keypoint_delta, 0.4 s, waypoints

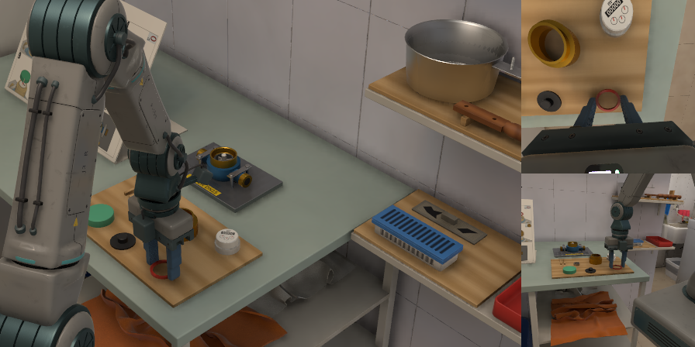R -147 955 1111, 0 100 0, 71 0 -70, 44. Base. Camera 1786, 1 57 82, 100 -2 0

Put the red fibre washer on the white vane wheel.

R510444530502501498496501504 B500500500
